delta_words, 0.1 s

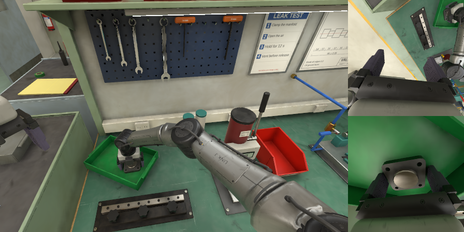R -209 710 504, 0 100 0, 98 0 19, 94. L -271 225 164, 0 100 0, 52 0 85, 94. Base. Camera 729, 0 63 78, 100 0 0

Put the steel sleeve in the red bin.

R right 1 up 33 L right 0 B500500500
